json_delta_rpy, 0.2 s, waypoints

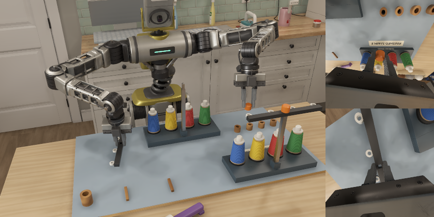R 396 -250 935, -15 4 -99, 22 97 0, 19. L 476 259 1075, 29 -8 -96, 26 97 0, 25. Base. Camera 1401 -265 1652, -85 17 -50, 22 98 -4

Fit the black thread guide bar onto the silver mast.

{"right": {"position": {"x": -33.6, "y": 23.3, "z": 29.8}, "rotation": {"roll": 0.0, "pitch": 0.0, "yaw": -8.5}, "grip": 0.00}, "left": {"position": {"x": -0.2, "y": 0.2, "z": 0.1}, "grip": 0.13}}
